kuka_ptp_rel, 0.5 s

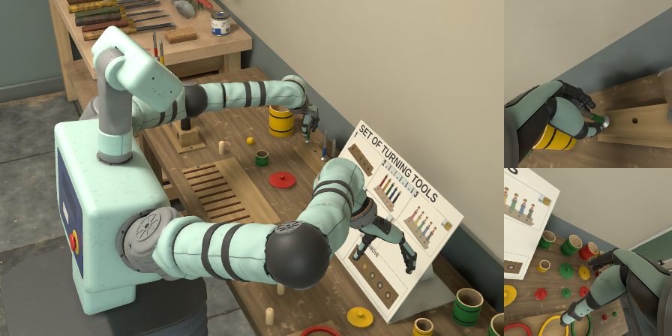R joints 133 89 -120 126 -134 92 -106, 463 -323 265, 0 0 -100, 78 -63 0, 81, tips 13 -10 103, 18 89 104, 3 90 105. L joints 69 46 -50 47 63 -73 74, 700 399 80, 0 0 -100, -82 -57 0, 24, tips 13 -21 104, 20 -57 105, 5 -58 105. Torso joints 236. Base. Camera -145 -1066 1146, 33 74 -58, 91 -41 0

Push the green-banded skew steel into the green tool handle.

L: PTP_REL {A1 -0.09, A2 -0.55, A3 -0.12, A4 -0.91, A5 -0.42, A6 0.81, A7 -0.35}
L: GRIP(16.9)
L: SET_thumb({thumb_x -0.1, thumb_y -5.3, thumb_z 0.0})
L: SET_index({index_x 0.1, index_y 4.4, index_z 0.0})
L: SET_middle({middle_x 0.0, middle_y 4.9, middle_z 0.1})
